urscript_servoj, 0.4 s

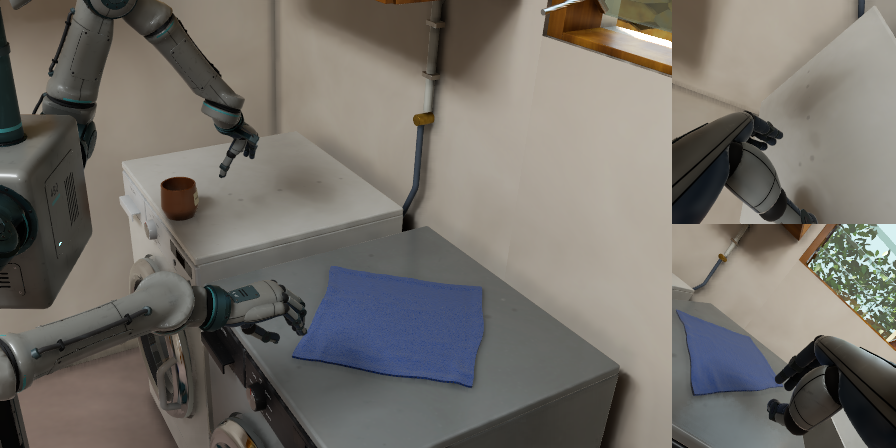R joints 46 90 124 138 30 28 -137, 499 -160 996, 42 25 -87, 76 42 49, 21, tips 15 29 122, 21 65 123, 4 65 123, -12 65 120, -28 67 108. L joints 164 5 -31 129 95 34 -95, 359 497 990, -26 17 -95, -46 -89 -3, 93, tips 15 10 122, 21 -103 119, 4 -105 123, -13 -105 120, -29 -101 99. Torso joints 809. Camera 553 -1116 1693, 2 88 -47, 100 -1 3
servoj([0.8039, 1.5630, 2.1559, 2.3999, 0.5252, 0.4923, -2.3843]) # right
rq_move(199) # right
set_thumb([0.015, 0.029, 0.122]) # right
set_index([0.021, 0.065, 0.123]) # right
set_middle([0.004, 0.065, 0.123]) # right
set_ring([-0.012, 0.065, 0.120]) # right
set_little([-0.028, 0.067, 0.108]) # right
servoj([2.8695, 0.0802, -0.5468, 2.2521, 1.6519, 0.6003, -1.6623]) # left
rq_move(0) # left
set_thumb([0.015, 0.010, 0.122]) # left
set_index([0.021, -0.103, 0.119]) # left
set_middle([0.004, -0.105, 0.123]) # left
set_ring([-0.013, -0.105, 0.120]) # left
set_little([-0.029, -0.101, 0.099]) # left
set_torso([0.809])

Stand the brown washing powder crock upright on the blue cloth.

servoj([0.8034, 1.5619, 2.1555, 2.4011, 0.5214, 0.4944, -2.3826]) # right
set_middle([0.004, 0.064, 0.123]) # right
servoj([2.8243, 0.0058, -0.6640, 2.3620, 1.7867, 0.6733, -1.6946]) # left
set_ring([-0.013, -0.105, 0.119]) # left
